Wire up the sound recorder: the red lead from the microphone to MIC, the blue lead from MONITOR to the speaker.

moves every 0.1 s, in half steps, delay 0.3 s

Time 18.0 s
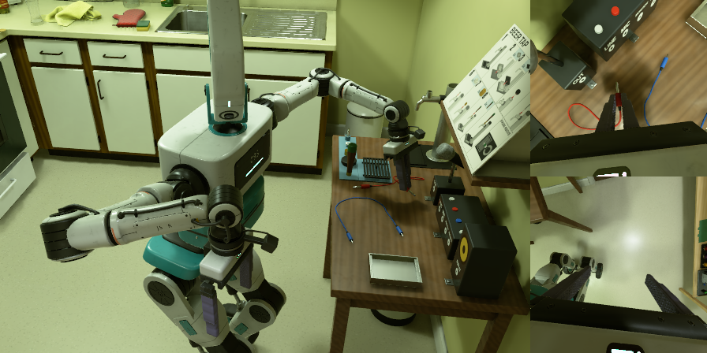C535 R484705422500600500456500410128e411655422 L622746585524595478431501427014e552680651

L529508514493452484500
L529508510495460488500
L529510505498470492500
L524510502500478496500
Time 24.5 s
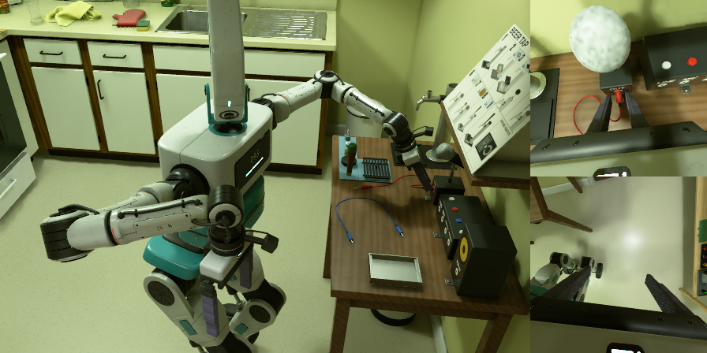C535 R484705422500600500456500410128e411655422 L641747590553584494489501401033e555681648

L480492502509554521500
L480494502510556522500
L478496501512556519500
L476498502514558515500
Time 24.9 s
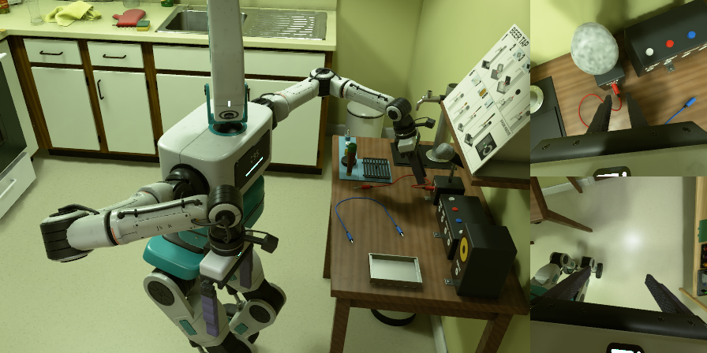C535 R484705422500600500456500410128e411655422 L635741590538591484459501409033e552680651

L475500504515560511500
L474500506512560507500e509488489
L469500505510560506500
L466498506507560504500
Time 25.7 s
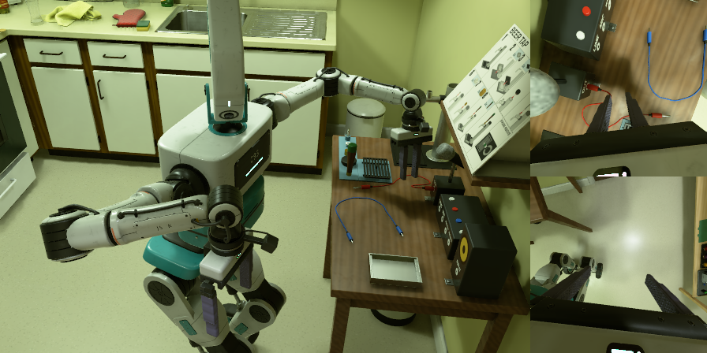C535 R484705422500600500456500410128e411655422 L623740592505598482403500475033e557677645

L463502511497562501500
L463504511496560502500
L462506513496560502500
L462506513495560504500
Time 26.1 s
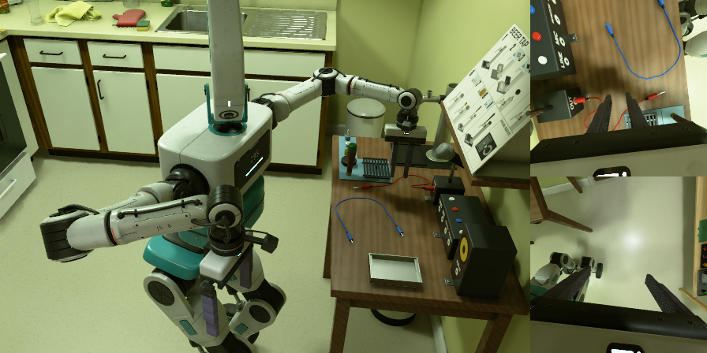C535 R484705422500600500456500410128e411655422 L615740594497598482402501521033e555678648

L464508514494560506500
L465512512493560508500
L465514512492560509500e503496495
L466516515492560509500
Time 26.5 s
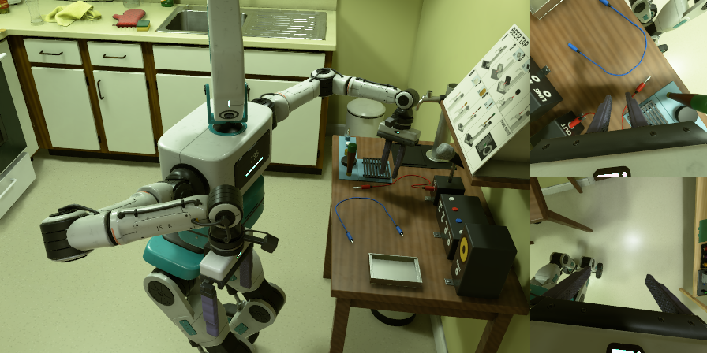C535 R484705422500600500456500410128e411655422 L607741597487598483421500562033e553680650

L468516516494560510500
L466520515496558511500
L470522512497554510500
L474524513499550509500
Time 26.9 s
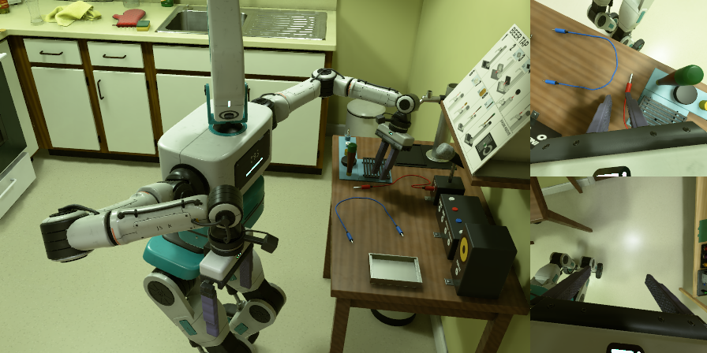C535 R484705422500600500456500410128e411655422 L599744600473595487457500590033e554680649

L478522510500540504500
L481520510501530503500
L487514506500520500500
L496506502500508500500
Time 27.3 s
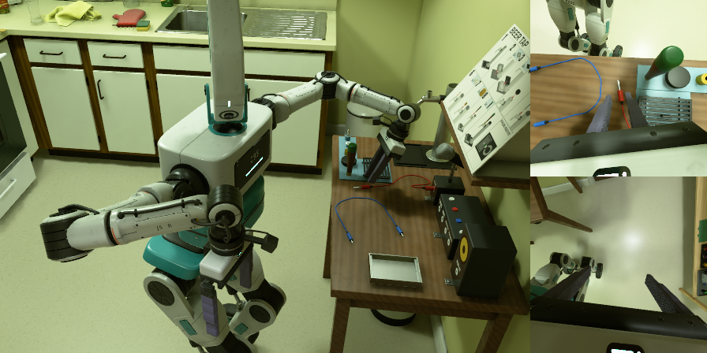C535 R484705422500600500456500410128e411655422 L593749603463593498495500600033e556681647

hold
hold
hold
L501504498500488500496
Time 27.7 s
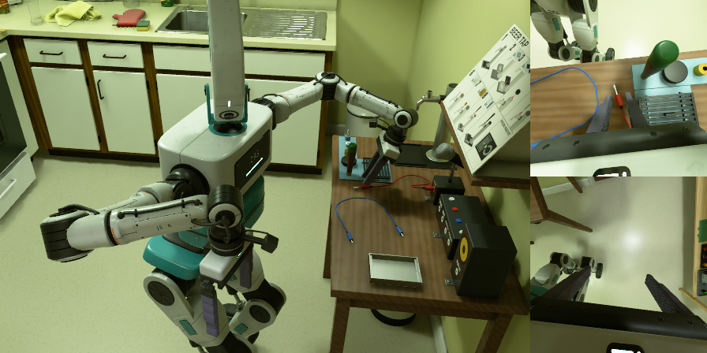C535 R484705422500600500456500410128e411655422 L591752604463593502507500600033e556682647

L504512498500476500494
L503522499500474500500
L503528499500480500500
L501526498500488500500
L501524498
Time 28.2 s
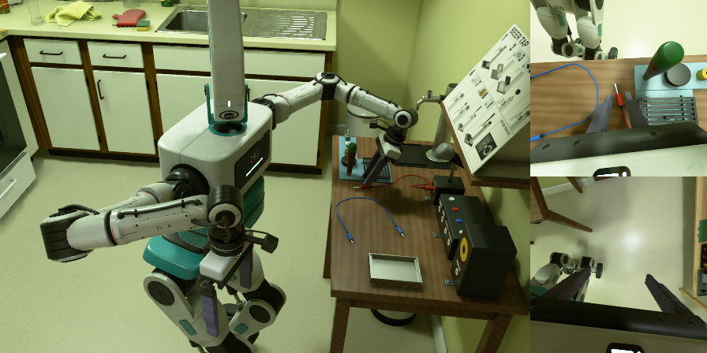C535 R484705422500600500456500410128e411655422 L591753604462593499498500600033e556682647

L501514498
hold
L500502500500500500473
hold
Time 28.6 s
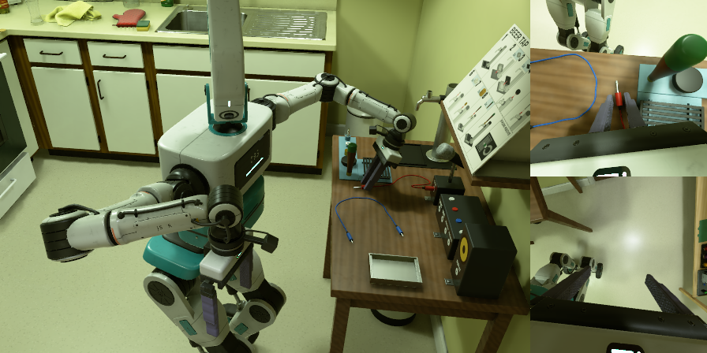C535 R484705422500600500456500410128e411655422 L592758604462593495488500599027e555684648

hold
hold
hold
hold
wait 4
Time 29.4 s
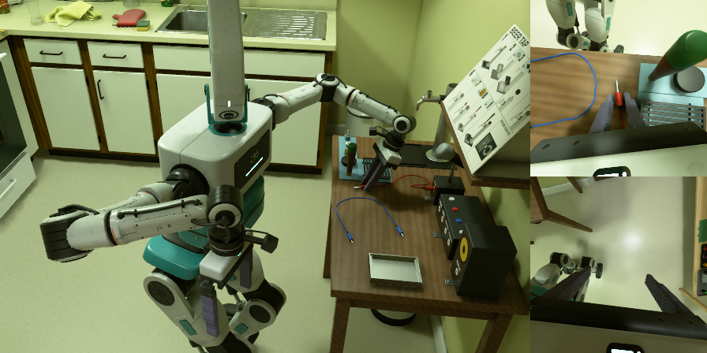C535 R484705422500600500456500410128e411655422 L592759604462593495488500599027e555684648

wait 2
L503476490499488497500
Re500500500 L509452480499472497500e494484506
L515450470501458494500
L519462463505450491500
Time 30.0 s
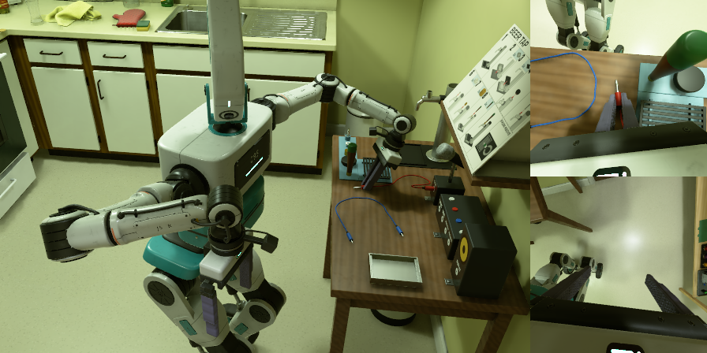C535 R484705422500600500456500410128e411655422 L592759604462593495488500599014e555684648

L521474456506444490500
L523482453506440490500
L524486454506438490500
L524488454508438491500
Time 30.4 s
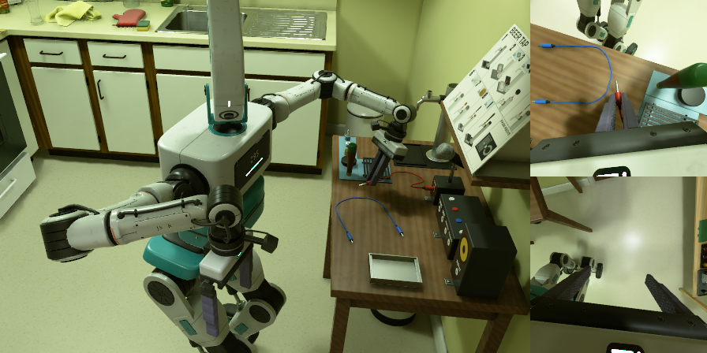C535 R484705422500600500456500410128e411655422 L594750599468594488465500594014e554681649

L526490455506438494500
L526492455505436496500
L525496457505436499500e513488485
L525498457504438498500
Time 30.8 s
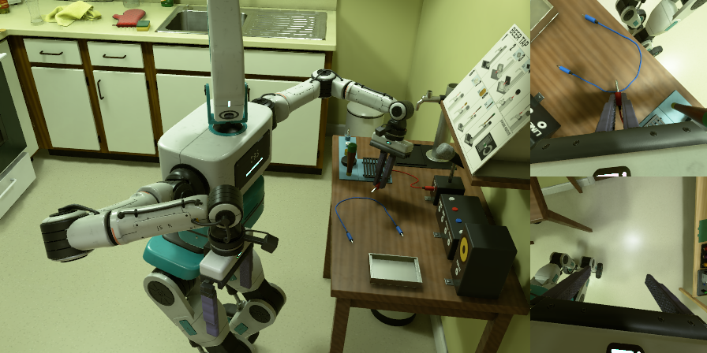C535 R484705422500600500456500410128e411655422 L600746587485597482423500564014e554680649

L528496456501438498500
L527498458500436500500
L526500459500436500500
L527502460498436499500
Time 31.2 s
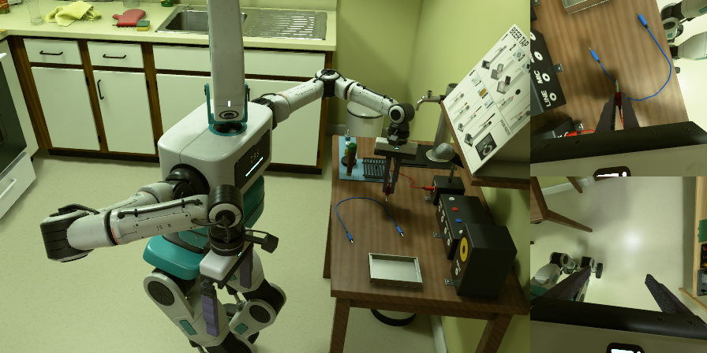C535 R484705422500600500456500410128e411655422 L605745578496598481402500522014e557679646

L527502460496436500500e519492474
L526502462494436499500e515488478
L525502461493438496500
L524504463492438493500
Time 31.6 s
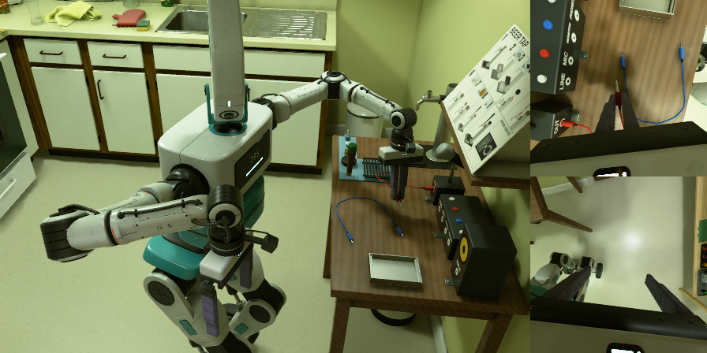C535 R484705422500600500456500410128e411655422 L611745569506598481403501474014e561678641

L524506463492438493500
L523506465492438491500
L523506467493440489500
L524508470494442487500
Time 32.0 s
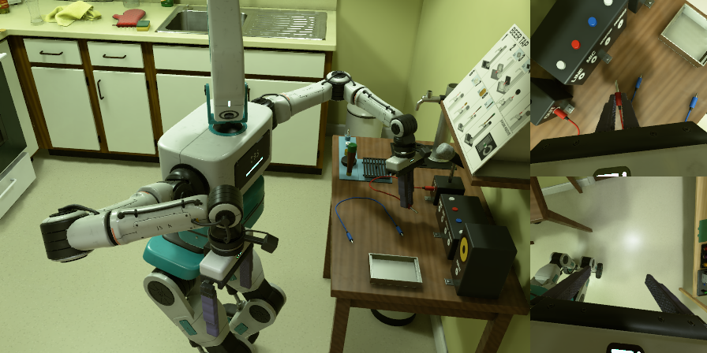C535 R484705422500600500456500410128e411655422 L617746560517597482426500433014e565676636

L526510476496450491500e521492456
L529510482497458494500e519496460
L529508489498468496500e515500467
L524508495499480497500
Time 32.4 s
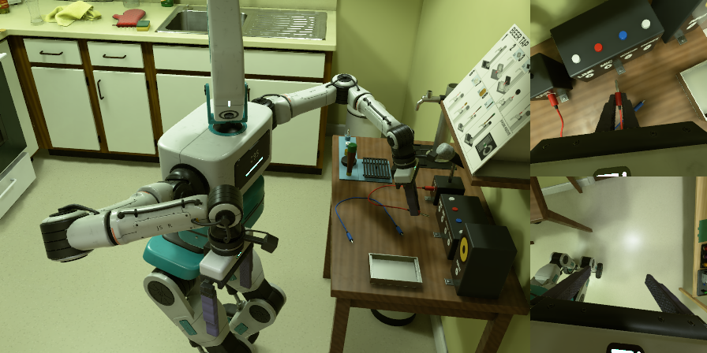C535 R484705422500600500456500410128e411655422 L622747553532594488463501407014e569677629

L514504499499490497500
hold
L500500500500500500500
hold
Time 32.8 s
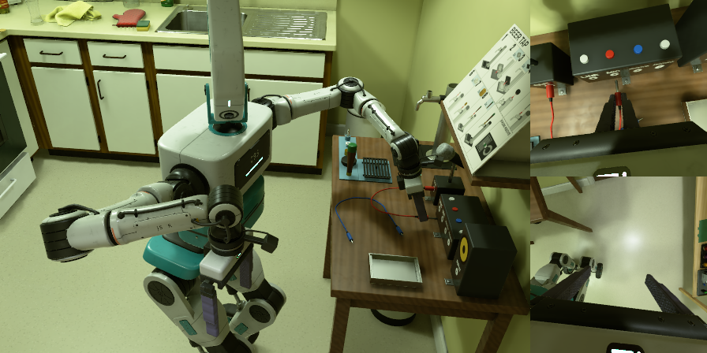C535 R484705422500600500456500410128e411655422 L628749550537593495487500401014e572676621

hold
L502500501
L504498500
L507498500501500503500
L510500499
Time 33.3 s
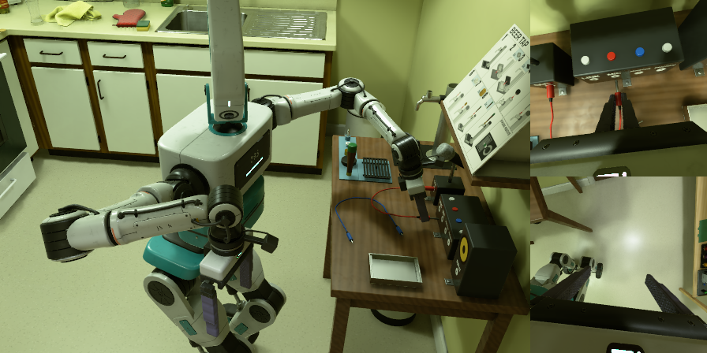C535 R484705422500600500456500410128e411655422 L628750550537593496488500401014e572676621

L512500500
L512500500
L511500497
L511500497
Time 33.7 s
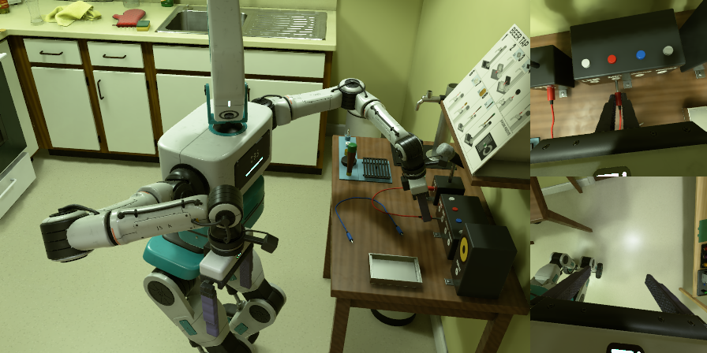C535 R484705422500600500456500410128e411655422 L630749550536593496488501401014e573676619

L510500499
L510500499
L512500500
L513500498
